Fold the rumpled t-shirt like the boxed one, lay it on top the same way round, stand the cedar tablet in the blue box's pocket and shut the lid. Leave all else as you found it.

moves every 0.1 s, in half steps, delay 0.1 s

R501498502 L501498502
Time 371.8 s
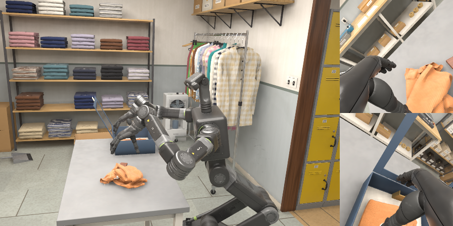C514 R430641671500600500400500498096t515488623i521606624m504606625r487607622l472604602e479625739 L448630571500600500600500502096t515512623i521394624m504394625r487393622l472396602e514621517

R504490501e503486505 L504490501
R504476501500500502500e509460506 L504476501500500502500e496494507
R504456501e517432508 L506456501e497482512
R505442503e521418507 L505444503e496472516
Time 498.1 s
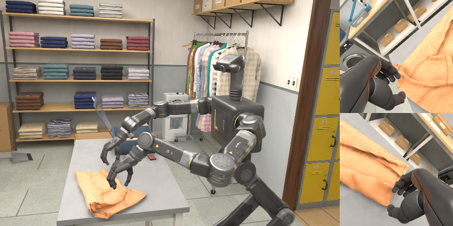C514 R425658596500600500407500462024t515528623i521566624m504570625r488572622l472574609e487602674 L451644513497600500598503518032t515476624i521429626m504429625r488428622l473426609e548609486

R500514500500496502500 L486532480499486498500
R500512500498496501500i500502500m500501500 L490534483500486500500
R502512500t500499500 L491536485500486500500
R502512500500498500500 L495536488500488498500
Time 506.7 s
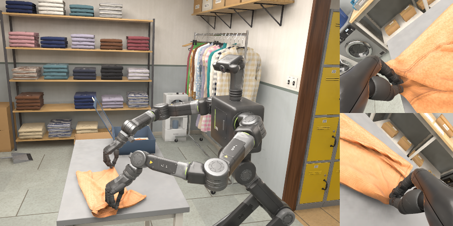C514 R425662596500600500409500459000t516540625i522551626m507551625r488547622l473549609e488605674 L447662508500600500595500531000t515461625i522448626m508448626r488453622l473451609e546616490

R501462504 L503466505498504500500
R502458507 L502462507500506500500
R504456507e498474508 L504458509500506500500
R508450510 L508456510500506502500
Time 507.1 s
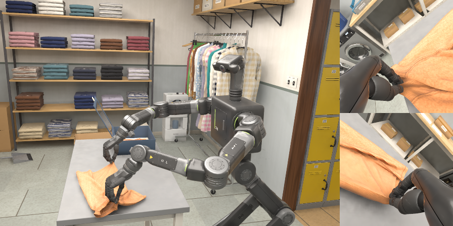C514 R425655597500600500409500459000t516540625i522551626m507551625r488547622l473549609e488602675 L447656509500600500596500528000t515461625i522448626m508448626r488453622l473451609e545614490

R510448511500498502500 L510454511500504502500
R512444511 L511452513500504502500
R513442515 L513448515500506502500
R517438516 L514446518500506502500e502476490
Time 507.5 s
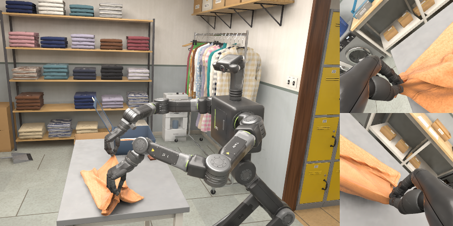C514 R426645598499600500409499458000t516540625i522551626m507551625r488547622l473549609e488597678 L448648511499600499597501525000t515461625i522448626m508448626r488453622l473451609e546611488

R518434519498500501500 L517442516500506502500
R522432520 L520442519500506502500
R522432520500500502500 L522442520500506502500
R524432520500498502500e507466522 L521442522500506500500
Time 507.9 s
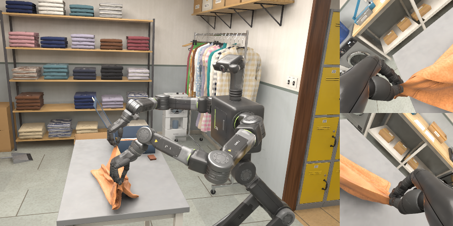C514 R429633602498600499409498458000t516540625i522551626m507551625r488547622l473549609e489593683 L451637514497600499598503521000t515461625i522448626m508448626r488453622l473451609e547607486

R524432520 L522440520500506500500
R523432522 L524440520500506502500
R526434521500500502500 L524442520500506502500
R524434518 L524442520500506502500
